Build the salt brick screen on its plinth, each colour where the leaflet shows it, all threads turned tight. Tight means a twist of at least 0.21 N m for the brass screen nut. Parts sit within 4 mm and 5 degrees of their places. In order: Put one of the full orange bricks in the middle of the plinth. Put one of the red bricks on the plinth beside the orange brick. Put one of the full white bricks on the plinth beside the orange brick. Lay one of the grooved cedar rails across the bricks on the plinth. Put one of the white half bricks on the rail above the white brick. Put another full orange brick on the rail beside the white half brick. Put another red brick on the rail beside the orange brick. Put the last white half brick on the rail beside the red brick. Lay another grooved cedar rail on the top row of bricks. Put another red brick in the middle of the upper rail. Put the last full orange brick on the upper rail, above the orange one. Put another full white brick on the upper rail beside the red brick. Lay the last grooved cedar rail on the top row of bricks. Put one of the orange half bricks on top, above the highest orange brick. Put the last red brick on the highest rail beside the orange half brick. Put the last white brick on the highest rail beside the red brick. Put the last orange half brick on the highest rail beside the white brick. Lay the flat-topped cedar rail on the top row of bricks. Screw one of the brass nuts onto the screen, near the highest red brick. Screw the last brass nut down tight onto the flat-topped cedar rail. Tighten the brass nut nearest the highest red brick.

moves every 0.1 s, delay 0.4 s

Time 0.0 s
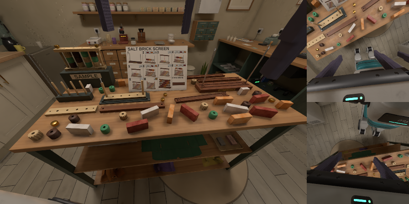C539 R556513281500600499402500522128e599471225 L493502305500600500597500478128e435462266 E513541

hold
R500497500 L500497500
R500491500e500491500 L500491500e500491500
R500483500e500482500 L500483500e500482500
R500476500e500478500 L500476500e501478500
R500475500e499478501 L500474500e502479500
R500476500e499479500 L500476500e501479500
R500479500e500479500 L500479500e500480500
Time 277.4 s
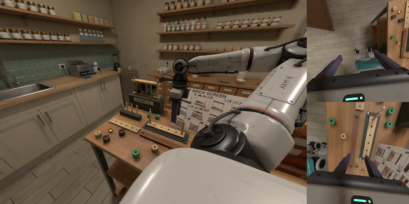C527 R523583357501600500545500589059e586503318 L423507241500600500545500589128e447466175 E437529

R500500500
hold
hold
hold
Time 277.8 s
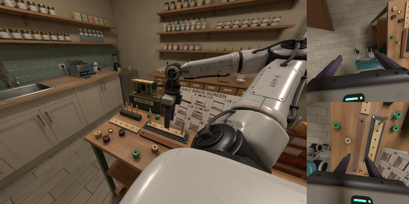C527 R518586354500600500545500589059e584504321 L423507241500600500545500589128e447466175 E437529

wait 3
R500512500
R500526500
R500539500
R500547500
R500549500500499500500
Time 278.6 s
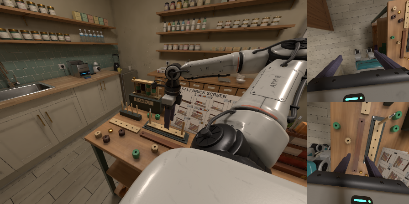C527 R518586354500600500545500589059e584504321 L423507241500600500545500589128e447466175 E437529

R500547500
R500542500
R500537500
R500530500
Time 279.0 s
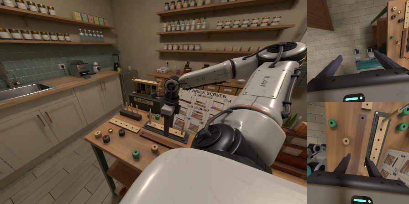C527 R518604354500600499545500589059e580507328 L423507241500600500545500589128e447466175 E437529

R499522500
R500512500
Re503504500
hold
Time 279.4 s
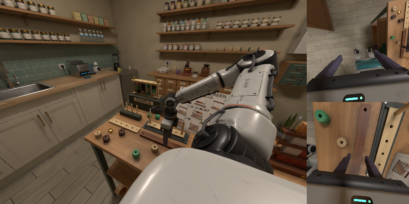C527 R518623354500600499544500590059e576512334 L423507241500600500545500589128e447466175 E437529

R499499500500500500460
R500500500500500500460
R500500500500500500460
hold
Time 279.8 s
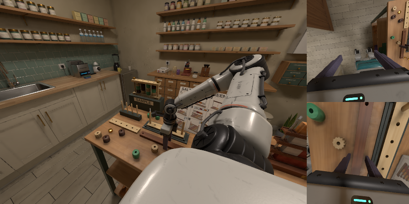C527 R518627354500600500545500590059e576515336 L423507241500600500545500589128e447466175 E437529

hold
R500500500500500500460
hold
hold
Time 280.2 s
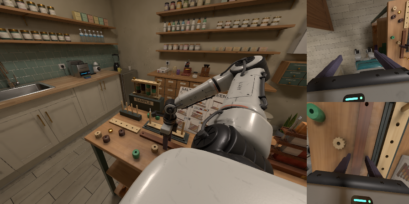C527 R518627354500600500545500590051e576515336 L423507241500600500545500589128e447466175 E437529

R500487500
R500474500
R500461500
R500454500
R504450502
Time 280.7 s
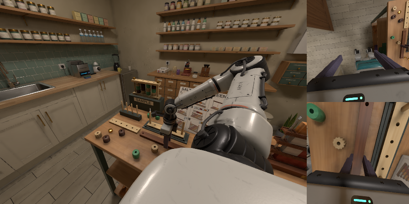C527 R518626354500600500545500590037e576514335 L423507241500600500545500589128e447466175 E437529

R509450505
R515452509
R520455512e514494477
R526459516
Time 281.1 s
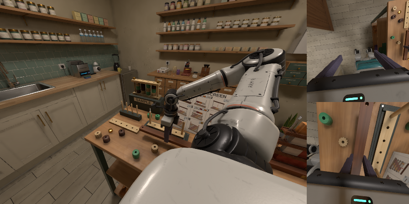C527 R518608354500600500544500590037e581507326 L423507241500600500545500589128e447466175 E437529

R531462518500501500500
R532464519
R533465519500500500500
R533465519e509509494
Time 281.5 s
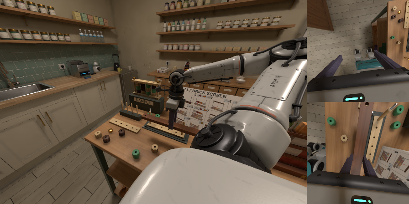C527 R525587358499600500544500590037e587503316 L423507241500600500545500589128e447466175 E437529

R532464519501500500500e508511498
R531466519501500500500
R530468517
R524473514
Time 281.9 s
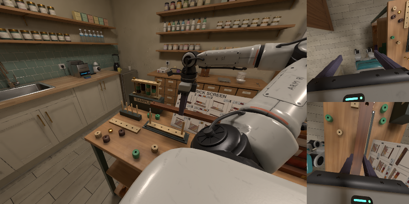C527 R541569368498600500545501589037e591504310 L423507241500600500545500589128e447466175 E437529

R518480511
R510490506500500500500
hold
R500500500
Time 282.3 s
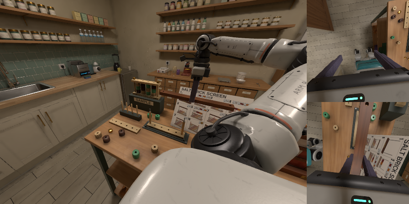C527 R554556375497600500545501590037e591504310 L423507241500600500545500589128e447466175 E437529

hold
B499500500
B496500500
B489500500
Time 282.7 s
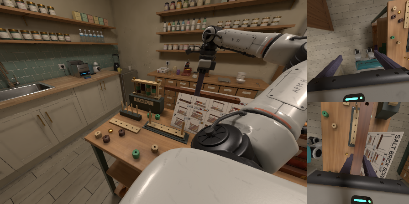C527 R556553376497600500544501590037e590503311 L423507241500600500545500589128e447466175 E437529

B481500500
B473500500
B466500500
B459500500
B453500500
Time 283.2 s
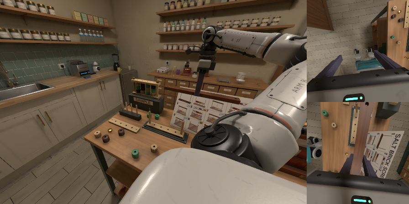C527 R556553376498600500545501590037e592503310 L423508241500600500545500589128e448466174 E437529

B448500501
B443500501
B438500500
B435500500
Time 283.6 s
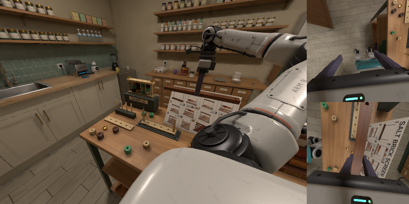C527 R556553376498600500545501590037e593503309 L423507241500600500545500589128e449466173 E437529

B432500500
B430500500
B429500501
B429500501
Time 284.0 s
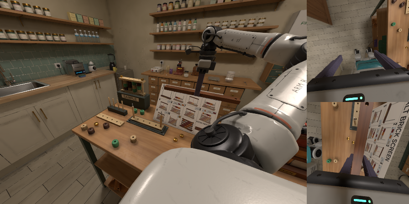C527 R556553376498600500545501590037e590503311 L423507241500600500545500589128e447466175 E437529

B430500500
B432500500
B435500500
B438500500
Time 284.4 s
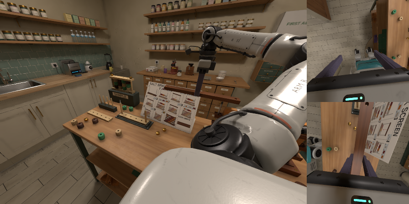C527 R556553377497600500545501590037e590503311 L423507241500600500545500589128e446466175 E437529

B441500500
B446500501
B452500501
B458500500
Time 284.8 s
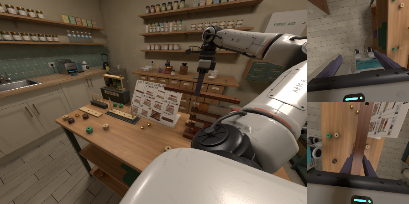C527 R556553377497600500545501590037e593503309 L423507241500600500545500589128e449466173 E437529

B465500500
B472500500
B479500500
B487500500
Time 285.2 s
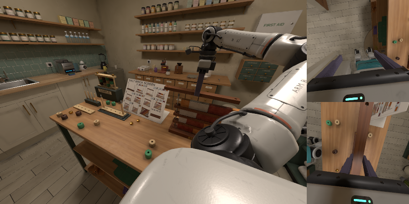C527 R556553377497600500545501590037e592503310 L423507241500600500545500589128e448467174 E437529

B494500500
hold
hold
hold
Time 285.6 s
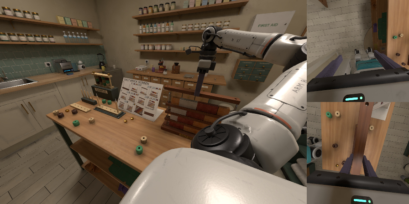C527 R556553377497600500545501590037e590503311 L423507241500600500545500589128e447467174 E437529

hold
R503500498
R505500497
R504499497
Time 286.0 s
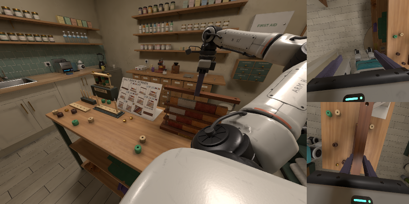C527 R556553376498600500545501590037e590503311 L423507241500600500545500589128e447466175 E437529

hold
hold
hold
hold
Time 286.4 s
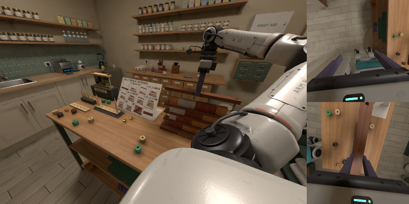C527 R557553376497600500545501589037e591503309 L423507241500600500545500589128e446466175 E437529

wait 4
R500504500
R499508500
R499508500
R500505500
R500504500
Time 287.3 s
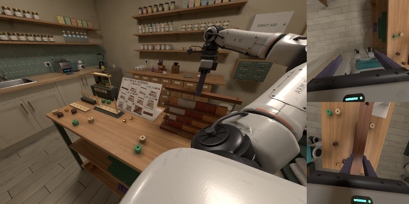C527 R558554376497600500545501590037e591504309 L423507241500600500545500589128e447466175 E437529

R500504500
R500503501
hold
R500501500500500499500
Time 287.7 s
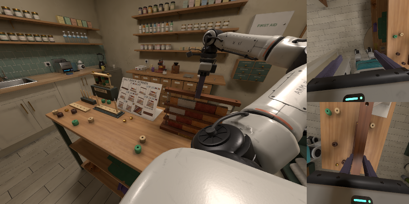C527 R557556376497600500545501590037e592504309 L423507241500600500545500589128e447466175 E437529

R500502500
R500502500499500499500
R500502500499500499500
hold
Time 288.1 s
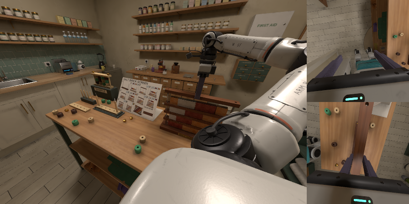C527 R557558376498600500545501590037e592505309 L423507241500600500545500589128e446466175 E437529

hold
hold
hold
hold
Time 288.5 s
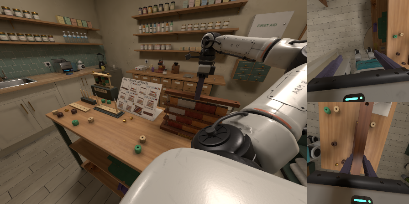C527 R557559376499600499544501590037e591504310 L423507241500600500545500589128e447466175 E437529

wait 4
R500505500
R500509499
R500511500
R500510500
R500509500
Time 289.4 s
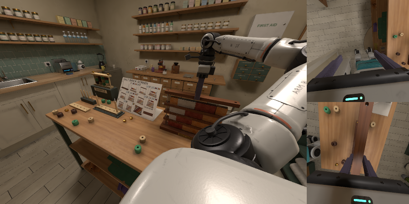C527 R557560376499600499545501590037e591505310 L423507241500600500545500589128e447466175 E437529

R500507500
R500504500
hold
hold
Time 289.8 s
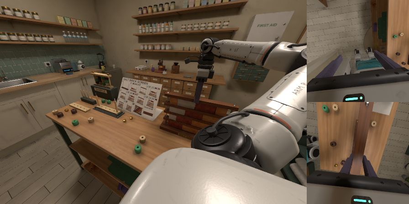C527 R557564376499600499545501589037e592506310 L423507241500600500545500589128e447466175 E437529

hold
R500502500500500500513
hold
hold
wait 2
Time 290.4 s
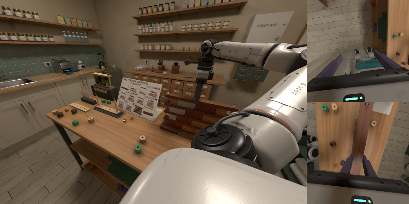C527 R557565376500600500545500589037e592506310 L423507241500600500545500589128e447466175 E437529

hold
R500494499
R500484500
R497475498500499500500
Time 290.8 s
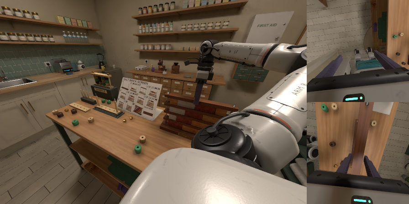C527 R557565376500600500545500589050e592506310 L423507241500600500545500589128e446466175 E437529

R492469495500497500500
R482476490500492500500
R470492483499487500500
R464504478499484500500
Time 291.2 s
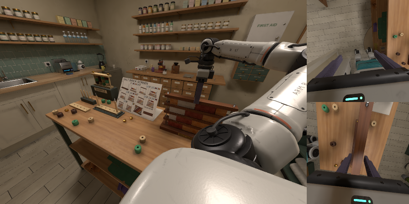C527 R557560376499600500544501590050e591504310 L423507241500600500545500589128e446466175 E437529

R464507478500484500500
R468506481500486500500
R475505485499489501500
R484504490499493501500
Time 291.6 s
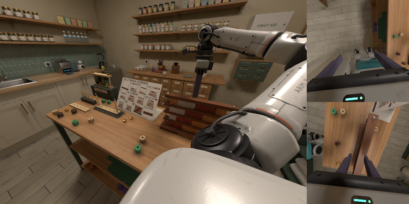C527 R546554369500600499528501596050e590502310 L423507241500600500545500589128e447466175 E437529

R493502496
R499500499500499500500
R500500500
hold
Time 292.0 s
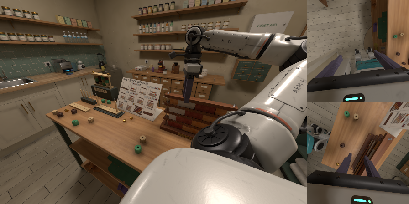C527 R535556362500600499511501599050e589503313 L423507241500600500545500589128e447466175 E437529

B498500500
B490500500
B479500500
B467500500
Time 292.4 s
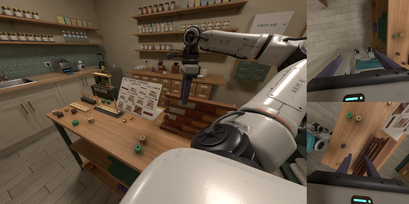C527 R534556362500600499510501599050e589503313 L423507241500600500545500589128e447466175 E437529

B457500500
B448500500
B442500499
B438500499
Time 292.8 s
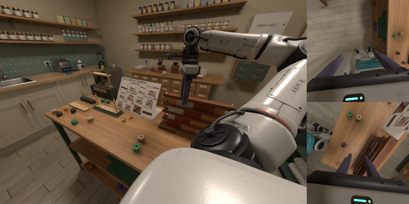C527 R534556361500600499510501599050e592503312 L423508241500600500545500589128e449466173 E437529

B435500500
B434500500
B436500500
B439500499
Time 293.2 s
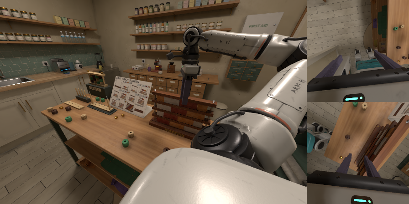C527 R534556362500600499510501599050e592503311 L423507241500600500545500589128e450466173 E437529

B444500499
B452500500
B461500500
B470500500
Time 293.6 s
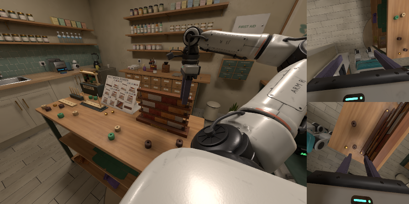C527 R534556362500600499510501599050e592503311 L423507241500600500545500589128e449467173 E437529

B480500500
hold
hold
hold
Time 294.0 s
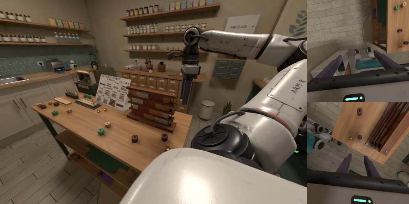C527 R534556362500600499510501599050e590503312 L423507241500600500545500589128e447466174 E437529

hold
hold
hold
hold
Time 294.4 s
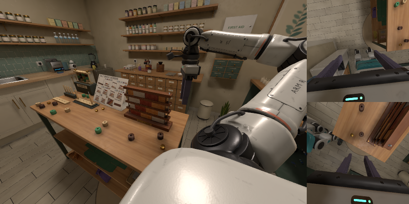C527 R534556362500600499510501599050e589503313 L423507241500600500545500589128e447466175 E437529

hold
hold
R492510495500497500500
R483520490500494500500
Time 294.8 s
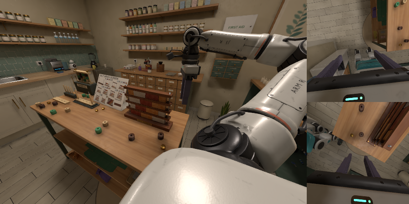C527 R534556362500600499510501599050e589503313 L423507241500600500545500589128e447466175 E437529

R475530485500492500500
R470536482500491500500
R470541482500490500500
R473545484500491500500
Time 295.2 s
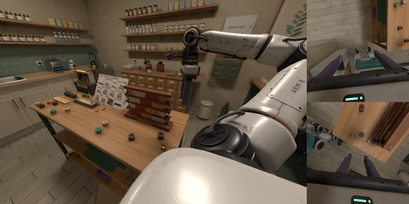C527 R531560359500600499506501600050e589504314 L423507241500600500545500589128e446466175 E437529

R476548486500493501500
R480549488499494501500
R486550491500495501500
R490549494500496501500
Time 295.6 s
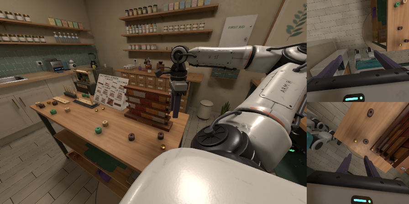C527 R520575353501600499494501600050e586508321 L423507241500600500545500589128e447466175 E437529

R495541497
R498531499
R500517500
R500505500
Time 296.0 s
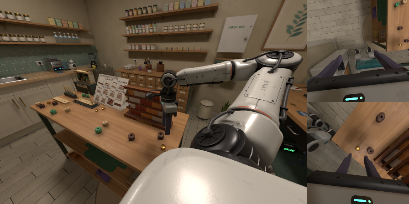C527 R512597348501600499485501599050e581512329 L423507241500600500545500589128e447466175 E437529

hold
hold
hold
R500512500500498500500
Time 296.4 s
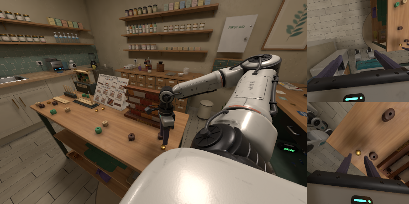C527 R511609347500600499484501599050e579513332 L423507241500600500545500589128e447466175 E437529

R499524500500497500500
R499531500
R500532500
R500528500
R500521500
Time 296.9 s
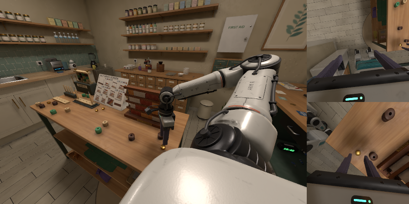C527 R511612347500600499482501598050e578514334 L423507241500600500545500589128e446467175 E437529

R500511500
hold
hold
R500499500500500500460
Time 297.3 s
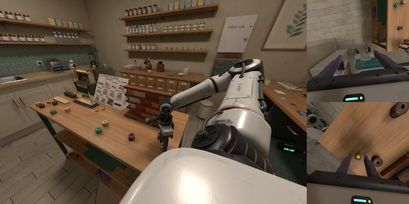C527 R511625347500600499482501598050e574518338 L423507241500600500545500589128e447466175 E437529

R500500500500500500460
R500500500500500500460
R500500500500500500460
R500500500500500500490
